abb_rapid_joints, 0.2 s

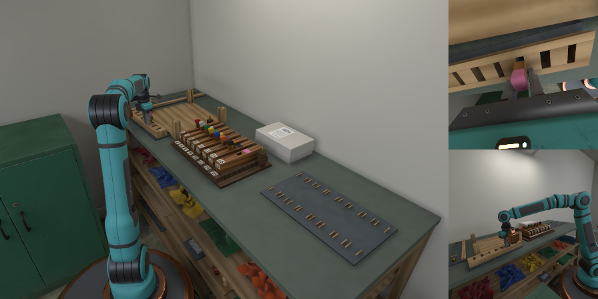R joints -62 11 91 -1 77 -124, 392 627 917, 1 0 -100, 12 -99 0, 22. Base. Camera -12 -847 1610, 45 73 -51, 85 -53 -1
MoveAbsJ [-62.3,11.1,91.0,-0.5,77.1,-124.5], vmax, fine, tool0;
g_MoveTo 22.3;
Set_base [0.0,0.0,0.0];

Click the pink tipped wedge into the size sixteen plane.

MoveAbsJ [-62.5,11.4,92.5,-1.5,75.2,-124.0], vmax, fine, tool0;
g_MoveTo 0.3;
Set_base [0.1,0.1,0.0];
